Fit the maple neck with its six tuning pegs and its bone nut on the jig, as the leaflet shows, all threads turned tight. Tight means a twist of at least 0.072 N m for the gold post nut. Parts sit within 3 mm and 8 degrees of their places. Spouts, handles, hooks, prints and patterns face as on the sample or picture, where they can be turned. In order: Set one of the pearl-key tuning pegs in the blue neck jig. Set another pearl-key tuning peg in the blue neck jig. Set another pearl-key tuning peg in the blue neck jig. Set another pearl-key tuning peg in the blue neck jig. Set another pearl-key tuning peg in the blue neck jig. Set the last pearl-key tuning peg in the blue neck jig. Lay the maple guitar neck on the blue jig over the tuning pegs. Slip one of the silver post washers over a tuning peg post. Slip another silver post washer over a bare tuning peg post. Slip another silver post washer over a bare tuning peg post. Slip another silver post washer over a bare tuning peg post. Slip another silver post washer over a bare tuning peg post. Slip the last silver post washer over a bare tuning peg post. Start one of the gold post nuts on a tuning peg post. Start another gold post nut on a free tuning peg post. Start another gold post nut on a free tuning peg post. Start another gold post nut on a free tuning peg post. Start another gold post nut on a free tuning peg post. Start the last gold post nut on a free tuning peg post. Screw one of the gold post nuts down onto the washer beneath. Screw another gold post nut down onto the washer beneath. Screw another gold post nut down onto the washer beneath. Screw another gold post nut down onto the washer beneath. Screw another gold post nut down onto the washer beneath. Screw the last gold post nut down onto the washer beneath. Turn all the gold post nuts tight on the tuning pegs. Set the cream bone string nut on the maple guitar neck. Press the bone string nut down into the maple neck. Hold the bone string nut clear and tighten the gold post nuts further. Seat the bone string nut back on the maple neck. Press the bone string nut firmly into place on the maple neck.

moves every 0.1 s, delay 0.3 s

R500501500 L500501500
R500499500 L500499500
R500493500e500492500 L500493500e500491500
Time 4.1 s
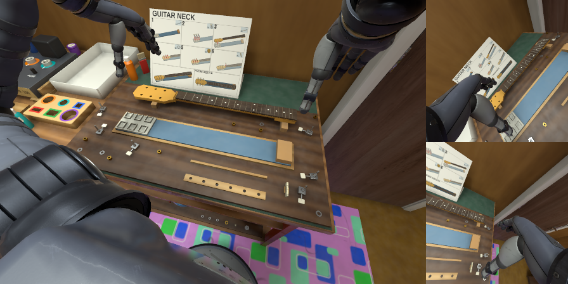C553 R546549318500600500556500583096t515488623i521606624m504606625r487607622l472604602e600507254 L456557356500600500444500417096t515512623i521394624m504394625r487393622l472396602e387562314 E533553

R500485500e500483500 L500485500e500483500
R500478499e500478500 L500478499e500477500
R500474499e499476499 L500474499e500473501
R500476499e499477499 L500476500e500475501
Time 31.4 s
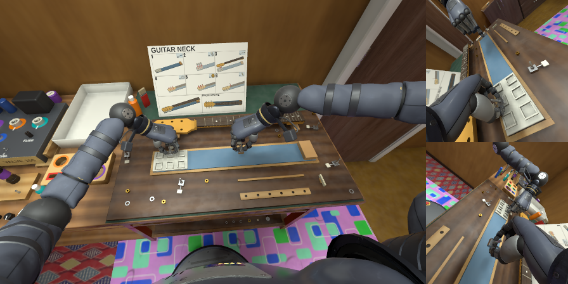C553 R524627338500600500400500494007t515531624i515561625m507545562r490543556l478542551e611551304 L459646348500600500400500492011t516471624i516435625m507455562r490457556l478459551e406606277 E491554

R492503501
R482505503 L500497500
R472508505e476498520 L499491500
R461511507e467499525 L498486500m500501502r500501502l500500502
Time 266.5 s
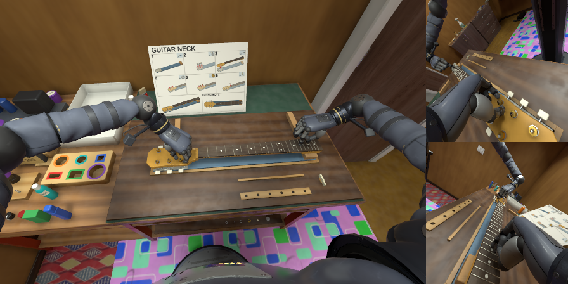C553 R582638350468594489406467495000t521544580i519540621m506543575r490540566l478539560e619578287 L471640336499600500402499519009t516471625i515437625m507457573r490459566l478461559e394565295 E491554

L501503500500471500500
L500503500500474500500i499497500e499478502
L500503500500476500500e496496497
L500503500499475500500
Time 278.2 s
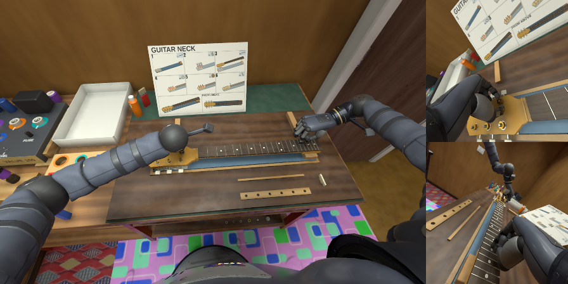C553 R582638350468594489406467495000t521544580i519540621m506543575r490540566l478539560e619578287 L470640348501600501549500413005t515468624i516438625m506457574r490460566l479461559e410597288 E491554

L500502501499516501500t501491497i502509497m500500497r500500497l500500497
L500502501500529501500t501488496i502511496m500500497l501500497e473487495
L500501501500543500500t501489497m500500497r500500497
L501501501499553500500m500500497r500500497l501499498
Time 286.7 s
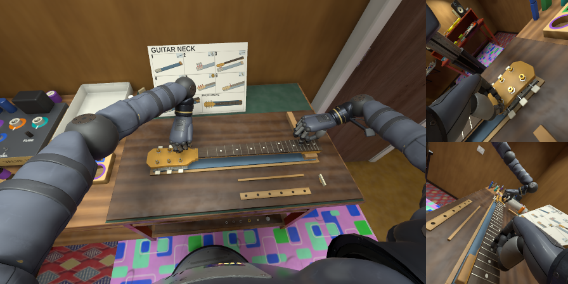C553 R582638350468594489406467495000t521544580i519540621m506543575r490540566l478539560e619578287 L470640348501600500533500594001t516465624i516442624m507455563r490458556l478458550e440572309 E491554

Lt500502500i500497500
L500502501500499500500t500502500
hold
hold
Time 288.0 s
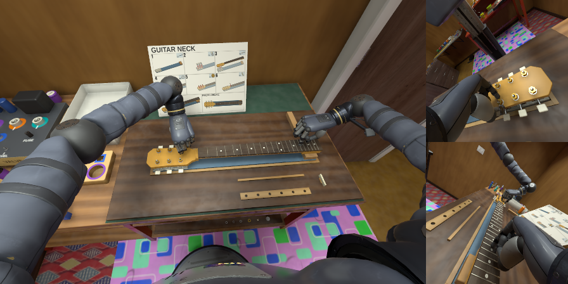C553 R582638350468594489406467495000t521544580i519540621m506543575r490540566l478539560e619578287 L470640348499600500455499589008t515470624i516438625m506457570r490459561l479460556e426575306 E491554

L500502501500451500500i499498500m500500501
L501503500501453500500
L501503500501456500500i499498500e465500476
L500502500500458499500
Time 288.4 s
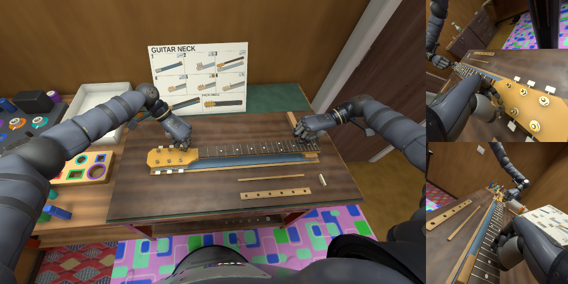C553 R582638350468594489406467495000t521544580i519539621m506543575r490540566l478539560e619578287 L470640348499600499403500525009t515470624i515437625m506457572r490460564l478460558e405579297 E491554

L500502501500460500500
L501503500500461500500
Ri500499500 L501503500500461500500e490510485
L501503500500459500500e498526482
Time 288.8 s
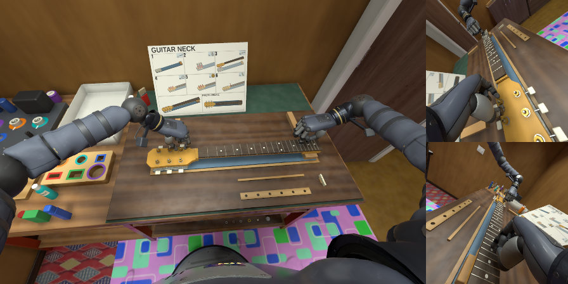C553 R582638350468594489406467495000t521544580i519540621m506543575r490540566l478539560e619578287 L470640348500600500406499465009t515470624i515436625m507457573r490460564l478460558e393579288 E491554

L500503501500456501500
L499503502500453501500
L499503502500451501500
Ri500500499 L499502501500448501500
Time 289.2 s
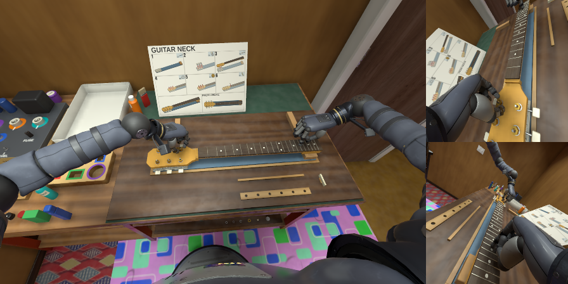C553 R582638350468594489406467495000t521544580i519540621m506543575r490540566l478539560e619578287 L470640348500600500437500422009t515470624i515436625m507457573r490460564l478460558e391586282 E491554

L500502501500446501500i500501500r500500501
Ri500502500 L501502500500446501500l500501501e543522514
Ri500501501 L501502500499446501500t500498501i500504500m500500502r500500502l500501502e546515517
L501502500499455501500t500497501i500505500
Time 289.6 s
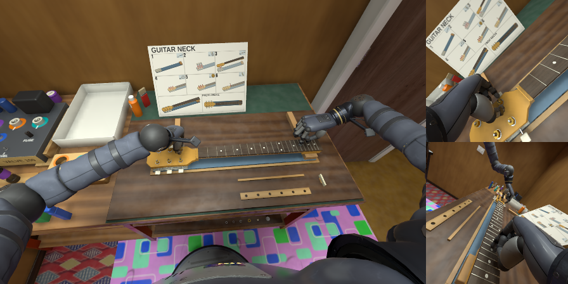C553 R582638350468594489406467495000t521544580i519540621m506543575r490540566l478539560e619578287 L470640348501600500517500401009t515470624i515435625m507457573r490460565l478460558e401597282 E491554

Ri500499500 L501502499499467501500t500496500i501505500
L500503499499482501500
L500503500499495501500t501493498i501507498m500500498r500500498l501499499
L500503500499510501500t501489497i501511496m500500497r500500497l501499497
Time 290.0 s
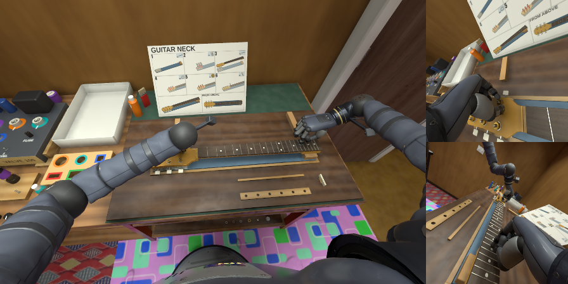C553 R582638350468594489406467495000t521544580i519541621m506543575r490540566l478539560e619578287 L470640348501600501566500425005t515468625i516440626m507457574r490460566l478461560e417603287 E491554

L500503500499523501500t501487496i502512495m500500497
L500503500499536501500m500500497r500500497l501500497e465487494
L500503501499548500500i502511496m500500497r500500497
L500503501500553500500m500500497r500500497l500500498
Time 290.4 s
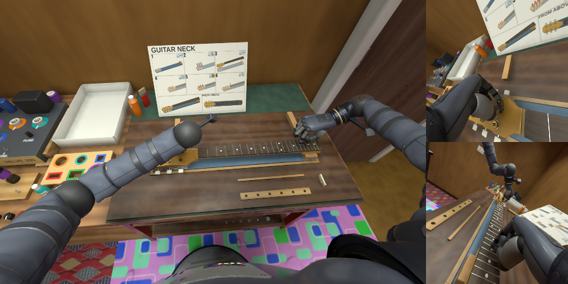C553 R582638350468594489406467495000t521544580i519540621m506543575r490540566l478539560e619578287 L470640348500600500557500418000t515465624i516442625m507457572r490460564l479460557e415602286 E491554

L500503500500554499500m500500497r500500497l500500498e458476488
L500503500499553499500
L500503500499551500500m500500497r500499497l500499498
L501503500500547500500
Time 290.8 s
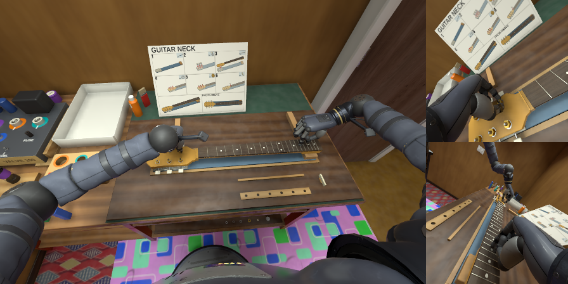C553 R582638350468594489406467495000t521544580i519540621m506543575r490540566l478539560e619578287 L470640348499600500488500401000t516465624i516442625m507456568r490460560l479460554e398594283 E491554

L501503500500544499500m500500497l500499498e491473509
L500503501499542499500r499499499
L500503501499540499500
Ri500501500 L501503500499539499500t499489496m500499498r499499499l500499499
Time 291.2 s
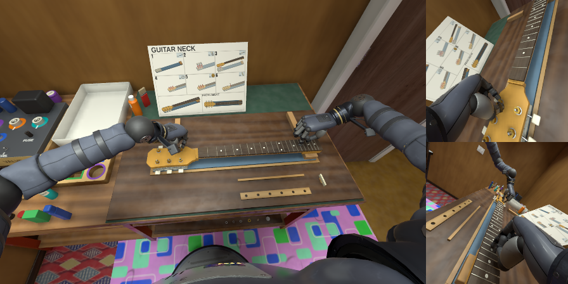C553 R582638350468594489406467495000t521544580i519540621m506543575r490540566l478539560e619578287 L470640348499600500427500432000t516465624i516442625m507456565r491459557l479459552e390583284 E491554

L501503501500540500500
L501503500500542500500
Ri500499500 L501503500499543500500r500499499
L501503500499545500500
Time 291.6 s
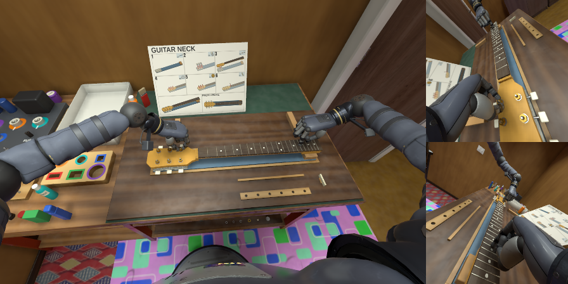C553 R582638350468594489406467495000t521544580i519541621m506543575r490540566l478539560e619578287 L470640348500600501400500491001t516465624i516442625m507455563r490458556l478458551e394580289 E491554

L501503500499548500500
L501503500499551501500e548489528
L501503500500553501500e551483528
L501502500500554501500
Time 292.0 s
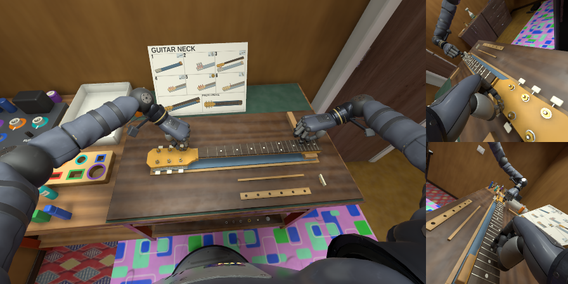C553 R582638350468594489406467495000t521544580i519540621m506543575r490540566l478539560e619578287 L470640348501600501412500547001t516465624i516442625m507455562r490457556l478458551e409580298 E491554

L501502500499555501500
L500502500499555501500
L500502500500555501500e537489508
L501502500500548501500
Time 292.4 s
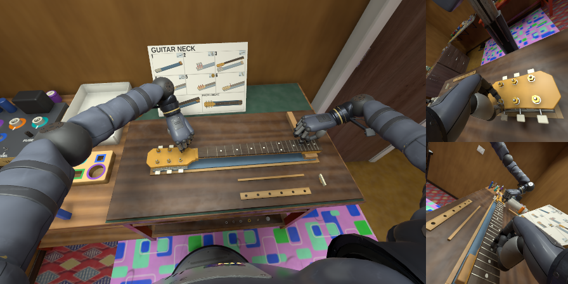C553 R582638350468594489406467495000t521544580i519540621m506543575r490540566l478539560e619578287 L470640348501600501471500596001t516465624i516443625m507455562r490457556l478458551e430574307 E491554

L501502500499536501500t498490497i502510497
L500502500499521501500t499495499i501505499
Lt500501500i500499500
Ri500501500 L501502501t500502500i499498500
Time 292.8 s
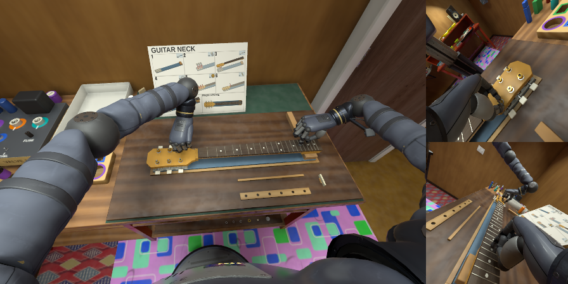C553 R582638350468594489406467495000t521544580i519540621m506543575r490540566l478539560e619578287 L470640348500600500537500593001t516465624i516443625m507455562r490457556l478458551e441571309 E491554

L501502501500500500500t500503500i499497500
hold
Li500498500
Ri500499500 Li500497500
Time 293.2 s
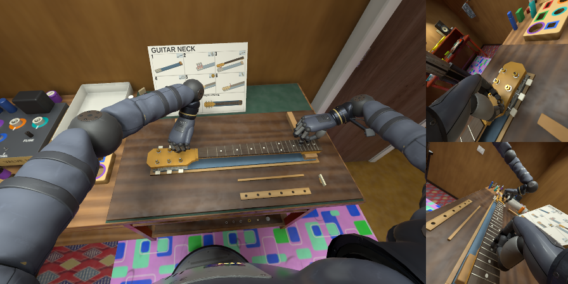C553 R582638350468594489406467495000t521544580i519541621m506543575r490540566l478539560e619578287 L470640348500600500544500590005t516468624i516441625m507455562r490457556l478458551e441571309 E491554

L501501500500491500500
L501501500500479500500
Ri500499499 L500502501500464500500t500501500m500500502r500501502l500501501
L500502501500451500500i500499500m500501507r500503503l501503503
L499502501500444500500r500502506l501502505
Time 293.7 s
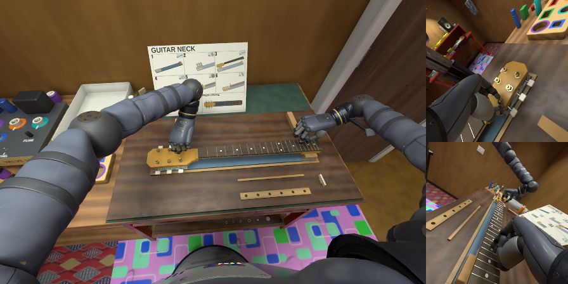C553 R582638350468594489406467495000t521544580i519540621m506543575r490540566l478539560e619578287 L470640348500600500530500595007t516469624i516438625m507455562r490457556l478458551e440572309 E491554

L499502501500442500500i499498501m499500504e449511487
Ri500498499 L500502501500443500500m499500502l500500503
Ri500497499 L500502501500444499500m500500502r500500502
L501502501501446499500e445510472
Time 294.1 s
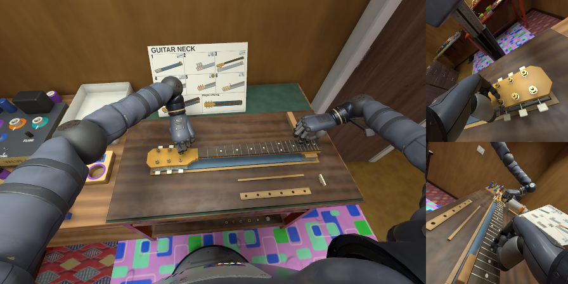C553 R582638350468594489406467495000t521544580i519540621m506543575r490540566l478539560e619578287 L470640348499600500454500589008t516469624i516438625m507456569r490460561l479461555e426576306 E491554

L501502501501448500500m500500501
L501503500500451500500
L500503500500453499500
L500503500501456500500e471496479
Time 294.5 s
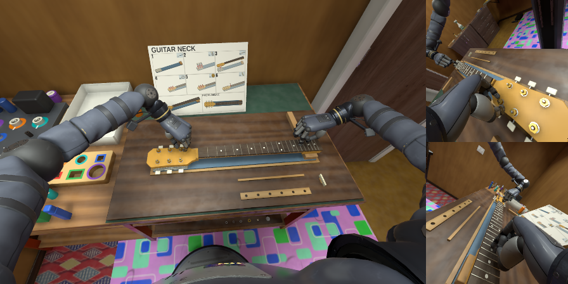C553 R582638350468594489406467495000t521544580i519539621m506543575r490540566l478539560e619578287 L470640348499600500402499520008t516469624i515437625m507456571r490460563l478461557e404580296 E491554

L500503500501459500500
L501503500500460500500i499498500e487510482
L501503500500459500500e497528480
L500503500500457500500e505536480
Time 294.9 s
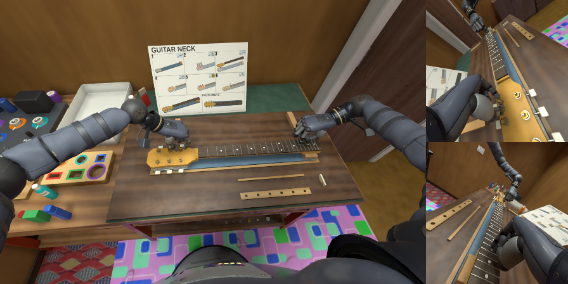C553 R582638350468594489406467495000t521544580i519539621m506543575r490540566l478539560e619578287 L470640348500600500406500465008t516469624i515437625m506457571r490460563l478461557e392579287 E491554

L499502501500454501500
Ri500499499 L500502501500451501500
L500503502500447501500
L500503501500444501500
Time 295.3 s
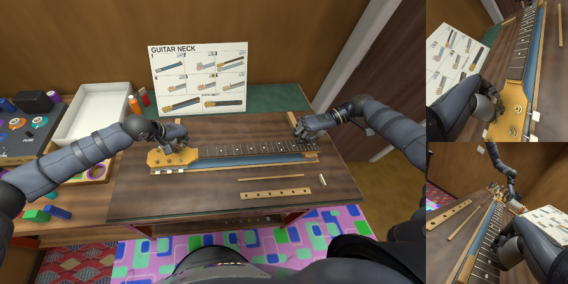C553 R582638350468594489406467495000t521544580i519539621m506543575r490540566l478539560e619578287 L470640348501600499445500416008t516470624i515436625m506456571r490460563l478461557e392591280 E491554

L501502500500442501500t500501500i500501500l501500501
L501502500500446501500t500496500i500505500m500500503r500500503l501500503e547516516
Ri500498499 L501502500499457502500i501505500
L500502500499471502500i500505500m500500503
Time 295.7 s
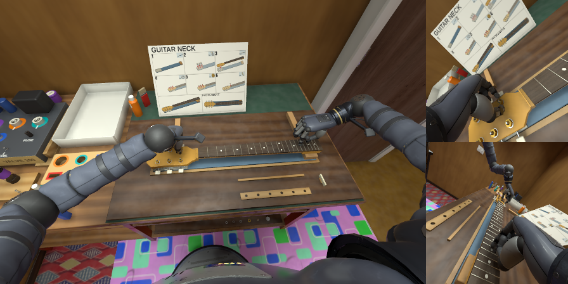C553 R582638350468594489406467495000t521544580i519540620m506543575r490540566l478539560e619578287 L470640348502600500532500405009t515470624i515436625m506456571r490460563l479461557e407603280 E491554

Ri501497499 L501502499499486501500t500499500
Ri501496499 L500503499499501501500t501495499i501506498m500500499r500500499l500500499
Ri501496498 L500503500499515501500t501488497i502513496m500500497r500500497l500500497
Ri500494497 L500503500500529501500t501487496i502513495e472491494
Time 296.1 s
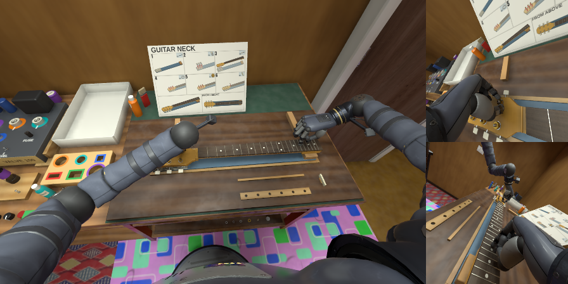C553 R582638350468594489406467495000t521544580i519539621m506543575r490540566l478539560e619578286 L470640348501600500562500422004t515467624i515440626m506457574r490460566l479461560e419606284 E491554

Ri500495497 L501503500500543500500m500500497r500500497l501500497
Ri499499499 L501503500499553500500i502511496m500500497r500500497
Ri500498499 L501503501499556500500m500500497l501499498e455474491
Ri501498499 L501503501500552499500i502512496m500500497r500500497l500499498
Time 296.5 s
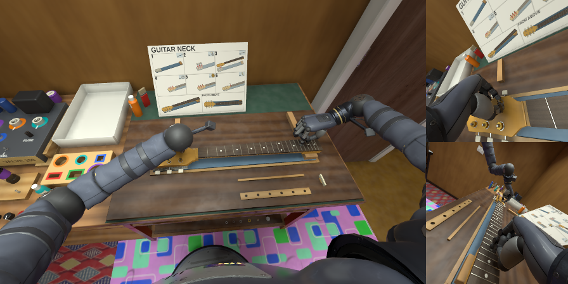C553 R582638350468594489406467495000t521544580i519537619m506543575r490540566l478539560e619578287 L470640348500600500519500402000t516465624i516442625m507456571r490460562l479461556e408603282 E491554

Ri500499500 L501503500500540499500
L501502500500527499500t499493498i501507498r500500499
Lt499499500i500501500m500500501r500500501l500500501
Ri500501500 Lt499501500i500499500
